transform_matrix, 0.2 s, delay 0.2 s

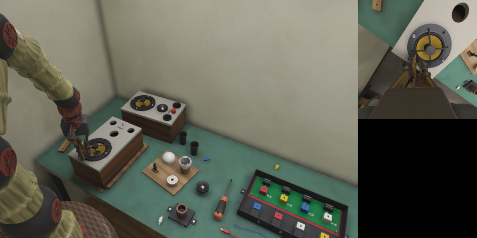R 331 256 155, 0 0 -100, 73 -68 0, 7. Base. Camera -30 -477 954, 61 45 -65, 59 -81 0
matrix: 0.680 0.734 -0.004 0.331 0.734 -0.680 0.000 0.256 -0.002 -0.003 -1.000 0.155; gripper: 0.007
base: 0.000 0.000 0.000

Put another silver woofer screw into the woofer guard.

matrix: 0.991 -0.135 -0.003 0.332 -0.135 -0.991 0.002 0.250 -0.003 -0.001 -1.000 0.153; gripper: 0.000
